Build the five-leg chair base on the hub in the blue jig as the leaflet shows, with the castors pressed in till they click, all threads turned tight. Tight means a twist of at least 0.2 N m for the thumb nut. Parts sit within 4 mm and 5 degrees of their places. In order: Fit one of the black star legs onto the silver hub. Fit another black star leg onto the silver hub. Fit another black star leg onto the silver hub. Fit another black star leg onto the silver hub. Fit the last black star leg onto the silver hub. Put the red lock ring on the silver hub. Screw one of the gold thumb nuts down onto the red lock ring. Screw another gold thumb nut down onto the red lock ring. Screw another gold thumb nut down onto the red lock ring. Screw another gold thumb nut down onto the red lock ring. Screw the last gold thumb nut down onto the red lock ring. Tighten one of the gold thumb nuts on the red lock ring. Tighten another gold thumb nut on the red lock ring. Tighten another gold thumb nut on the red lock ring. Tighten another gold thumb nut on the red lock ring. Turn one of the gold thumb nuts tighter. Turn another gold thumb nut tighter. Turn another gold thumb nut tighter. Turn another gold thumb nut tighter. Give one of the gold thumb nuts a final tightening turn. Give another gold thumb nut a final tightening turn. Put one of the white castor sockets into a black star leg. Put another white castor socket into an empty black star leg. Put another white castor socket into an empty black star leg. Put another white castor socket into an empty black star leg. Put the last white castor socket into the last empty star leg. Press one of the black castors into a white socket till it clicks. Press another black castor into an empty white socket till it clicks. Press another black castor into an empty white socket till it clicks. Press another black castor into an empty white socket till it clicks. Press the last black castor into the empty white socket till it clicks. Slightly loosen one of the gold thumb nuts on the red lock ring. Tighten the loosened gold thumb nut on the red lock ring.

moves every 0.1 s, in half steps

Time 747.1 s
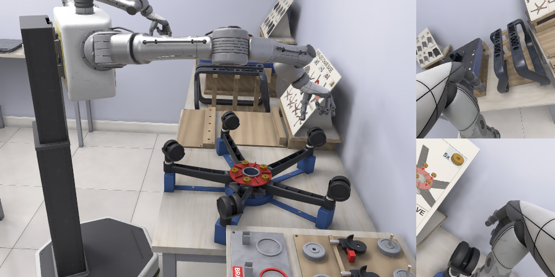C527 R608644595515599500599485497081t509494634i522609635m505573627r490544571e518568535 L445625778500600500408500461053t511496634i517402636m507453580r489456571e335558753

Ri504505499m502546518
Rm502527502
hold
Rm500506500
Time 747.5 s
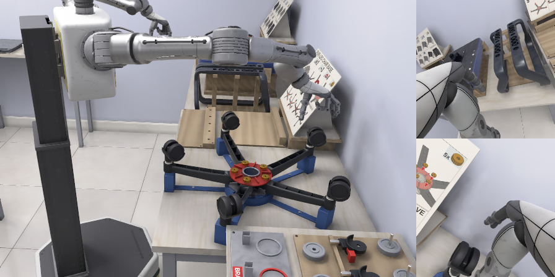C527 R608644595516599500599484497104t509490633i525609636m507612635r490544571e518568535 L445625778500600500408500461053t511496634i517402636m507453580r489456571e335558753

hold
R492500493500510500500t501506501i501500500m500495501
R481500485500528500500t502510501i501497499m500491500
R468502475499552502500t502512501i500494499m500488500
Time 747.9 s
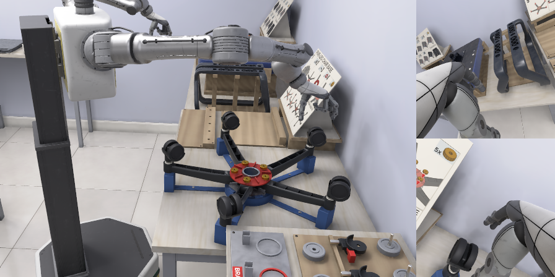C527 R605644593515599498597485483092t510498634i526606636m507606635r490544571e518567536 L445625777500600500408500461053t511496634i517402636m507453580r489456571e335558753

R455504466501574503500t502511500i500493499m500489500
R445506458500588504500t502511500i500492499m500489500
R443506455500594504500t502511500i500491500m500489500
R441506454500596504500t502511500i500490500m500489500e515510552
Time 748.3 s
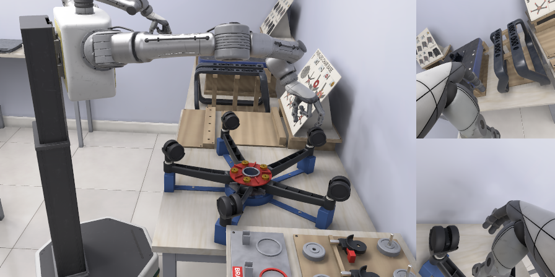C527 R594645584510599492568488427066t512511634i526595635m507592635r490544571e520567542 L445625778500600500408500461053t511496634i517402636m507453580r489456571e335558753

R440506451502598505500t502511500i500489500m500489500
R440506451503598504500t502510500i500489500m500489500
R440508451503598504500t501509500i500489500m500489500
R440508451503598504500t501508500i500489500m500495500e508530518
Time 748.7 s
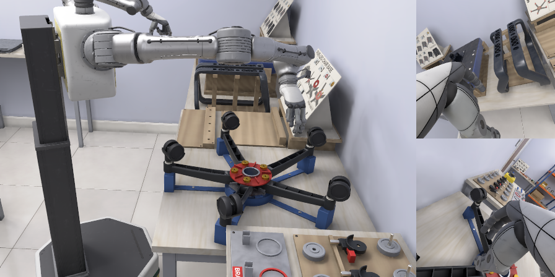C527 R581647574502600491503491400040t514523634i526581635m507578635r490544571e521570546 L445625778500600500408500461053t511496634i517402636m507453580r489456571e335558753

R438508450503598504500t500502500i500493500m500495500e503510511
R439506448504598502500t500502500i500495500m500496500e501494503
R441506449504598502500t500499500i500499500m500499500e496498486
R441506449504598500500t501510498i499495499m500496498r500500498e491514458
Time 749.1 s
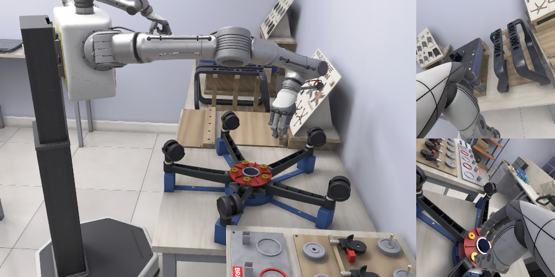C527 R569649564497600495436494423033t514525634i526575635m507575635r490544571e521570544 L445625778500600500408500461053t511496634i517402636m507453580r489456571e335558753

R439506448503598499500t500501500i500499500m500499500r500499500e484524434
R439506446503598499500t500502500i500499500m500499500e474524415
R438508447505598498500t500510498i500495499m499494499r500500499e464518403
R438508447504598497500t500499500i500500501m500500501r500501500e452506396
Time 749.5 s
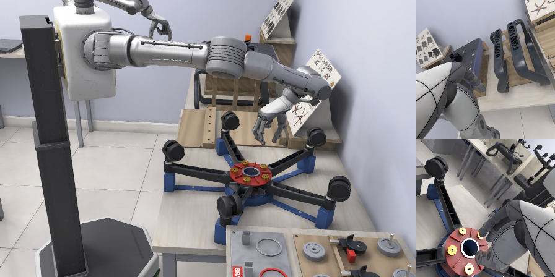C527 R556651553497600499401497485021t516533633i525571635m507570634r490543570e515573526 L445625777500600500408500461053t511496634i517402636m507453580r489456571e335558753

R437506449504598497500i500501501m500501501e441500392
R439508453504596497500i500503501r500500501
R441514454501592498500
R451526461501576498500t500499501
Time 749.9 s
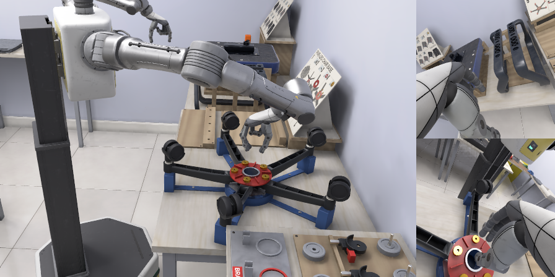C527 R544653543499600499414500550029t515528634i525574636m507573636r490544571e500571503 L445625777500600500408500461053t511496634i517402636m507453580r489456571e335558753

R467540473503552499500
R483548486503530499500
R491546495503514499500
R496542498
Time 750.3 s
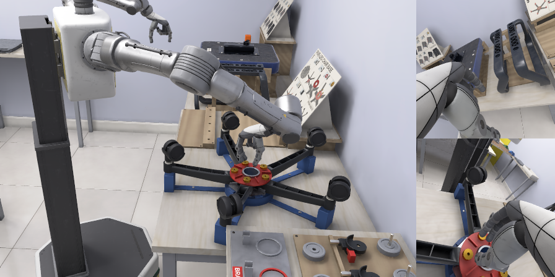C527 R541663541500600500425500566029t515528634i525574636m507573636r490544571e495573497 L445625777500600500408500461053t511496634i517402636m507453580r489456571e335558753

R496538498
R496536498
R497536501
R497538501
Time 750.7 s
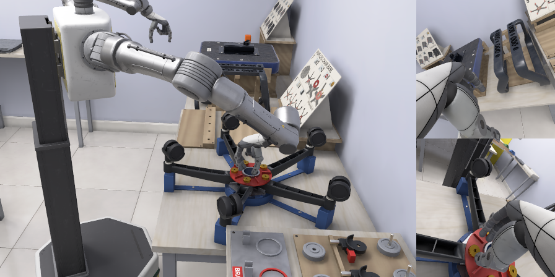C527 R540672541500600501425499566029t515528635i525574636m507573636r490544571e496578498 L445625777500600500408500461053t511496634i517402636m507453580r489456571e335558753

R498538499
R498536499
R498530499
R498520499
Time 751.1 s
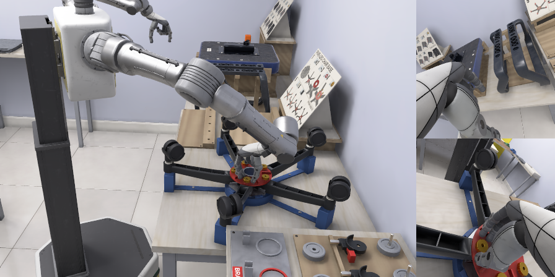C527 R540679541500600500425499566029t515528635i525574636m507573635r490544571e498582499 L445625777500600500408500461053t511496634i517402636m507453580r489456571e335558753

R497508501
Rm500502500
hold
Rm500504501
R499500502t501505500i500495500m500498501
R501498503498500499500t501508500i500492500m500494501
